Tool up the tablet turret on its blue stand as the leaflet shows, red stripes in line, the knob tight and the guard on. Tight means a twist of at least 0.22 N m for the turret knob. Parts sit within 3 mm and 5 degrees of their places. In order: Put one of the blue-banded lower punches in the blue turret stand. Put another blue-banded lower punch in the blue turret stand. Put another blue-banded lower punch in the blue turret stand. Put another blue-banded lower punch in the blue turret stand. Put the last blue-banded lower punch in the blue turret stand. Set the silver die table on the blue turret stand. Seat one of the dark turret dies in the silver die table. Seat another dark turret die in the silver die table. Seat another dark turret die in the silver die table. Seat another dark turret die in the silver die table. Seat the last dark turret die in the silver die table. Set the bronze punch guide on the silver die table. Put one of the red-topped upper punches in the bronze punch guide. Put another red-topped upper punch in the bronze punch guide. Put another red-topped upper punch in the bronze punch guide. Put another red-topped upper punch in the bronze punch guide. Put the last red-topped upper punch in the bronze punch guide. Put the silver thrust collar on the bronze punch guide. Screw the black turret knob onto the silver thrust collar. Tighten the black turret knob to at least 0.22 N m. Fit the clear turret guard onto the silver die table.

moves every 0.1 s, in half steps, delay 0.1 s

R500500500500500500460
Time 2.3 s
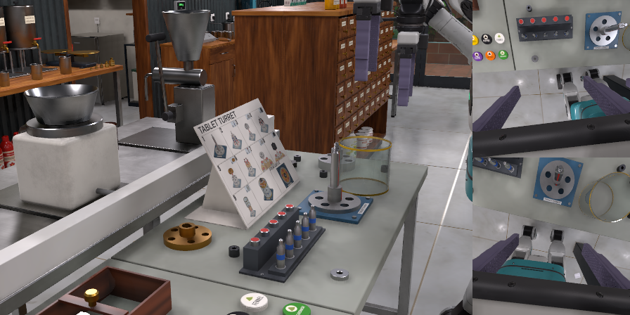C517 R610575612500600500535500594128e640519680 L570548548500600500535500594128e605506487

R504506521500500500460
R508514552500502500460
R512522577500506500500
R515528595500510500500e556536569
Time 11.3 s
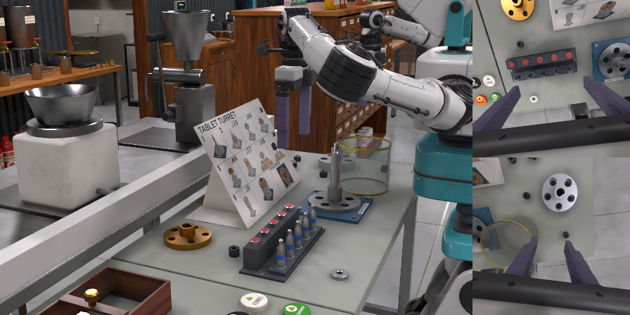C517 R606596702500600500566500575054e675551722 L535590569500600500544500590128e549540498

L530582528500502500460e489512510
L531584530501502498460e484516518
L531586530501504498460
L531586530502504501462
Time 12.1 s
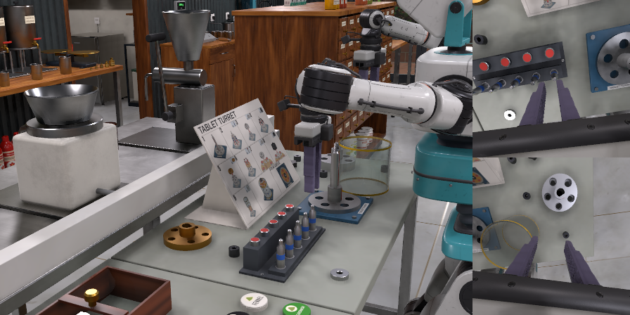C517 R606596702500600500566500575054e675551722 L547625581500600500547501588023e542548507

hold
hold
L500498500
L500502500
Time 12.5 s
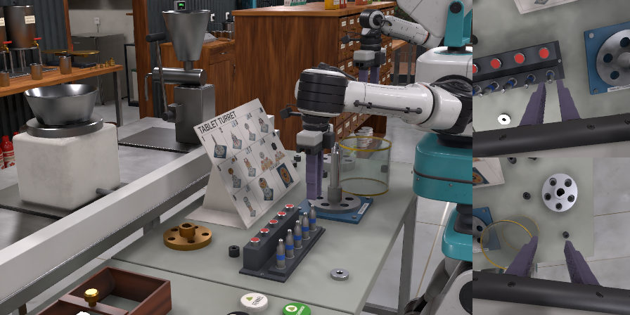C517 R606596702500600500566500575054e675551722 L549629583500600500548500588023e541549509

L496522500e498504503
L494540499501500503500e496510502
L496540500e496512502
L500530500500500500500
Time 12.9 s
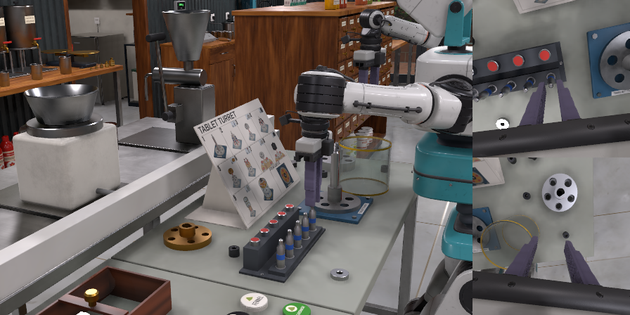C517 R606596702500600500566500575054e675551722 L548635583499600500548500588023e540550509

L500514500
hold
hold
L500500500500500500477
hold
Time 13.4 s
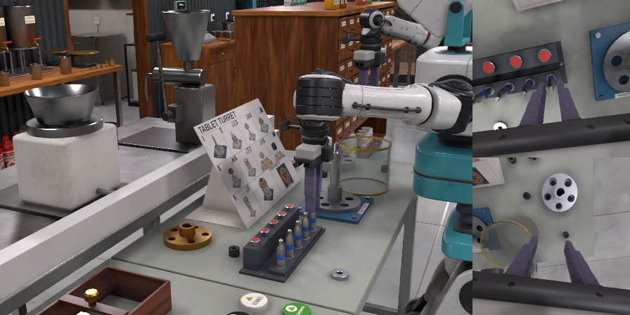C517 R606596702500600500566500575054e675551722 L548637583500600500548500588023e540552510

hold
hold
hold
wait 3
L500478500
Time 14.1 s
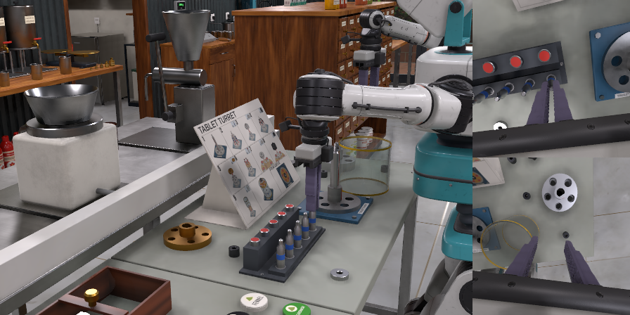C517 R606596702500600500566500575054e675551722 L548637583500600500548500588009e540552510

L500454504
L500438528
L502432555500502500500
L501434575500506500500
